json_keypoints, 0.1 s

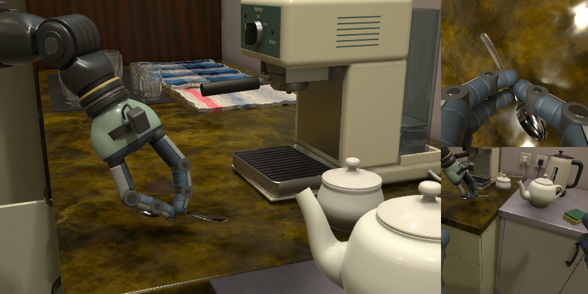R 627 -88 192, 26 95 -18, 96 -22 18, 126, tips 0 -75 146, 12 74 147, -12 74 147. L 570 362 42, 48 21 -85, -29 -88 -38, 0, tips 0 7 145, 12 -5 145, -12 -7 147. Camera 1025 -84 314, -61 73 -29, 77 64 -1
{"right": {"points": [596.5, -202.1, 213.5, 557.2, -71.8, 178.7, 697.2, -104.5, 204.8], "thumb": [0.0, -74.9, 145.6], "index": [11.5, 73.6, 146.8], "middle": [-11.5, 73.6, 146.8]}, "left": {"points": [512.6, 335.9, 144.4, 567.6, 352.8, 38.6, 573.3, 370.4, 46.3], "thumb": [0.0, 7.4, 144.7], "index": [11.5, -4.8, 145.3], "middle": [-11.5, -7.3, 146.5]}}

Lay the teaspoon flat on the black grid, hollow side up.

{"right": {"points": [596.4, -202.1, 213.4, 557.1, -71.8, 178.6, 697.1, -104.5, 204.7]}, "left": {"points": [494.8, 370.1, 164.3, 550.0, 382.5, 58.0, 556.4, 400.0, 65.3], "thumb": [0.0, 5.1, 143.7], "index": [11.5, -4.4, 145.2], "middle": [-11.5, -4.0, 145.7]}}
